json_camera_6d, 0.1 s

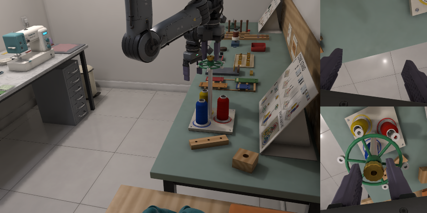R 203 -201 1177, 6 88 47, 87 17 -45, 39. L 165 -158 1452, 6 88 46, -67 38 -63, 94. Base. Camera 688, -7 -88 -47
{"right": {"position": [0.203, -0.201, 1.177], "rotation": [0.481, -0.437, 0.760, 0.874, 0.175, -0.453], "gripper": 0.039}, "left": {"position": [0.165, -0.158, 1.452], "rotation": [0.736, 0.271, -0.620, -0.674, 0.381, -0.633], "gripper": 0.094}, "base": [0.000, 0.000, 0.000]}

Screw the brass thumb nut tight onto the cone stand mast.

{"right": {"position": [0.203, -0.201, 1.177], "rotation": [0.311, -0.461, 0.831, 0.948, 0.090, -0.305], "gripper": 0.043}, "left": {"position": [0.164, -0.158, 1.452], "rotation": [0.736, 0.271, -0.620, -0.674, 0.381, -0.633], "gripper": 0.094}, "base": [0.000, 0.000, 0.000]}
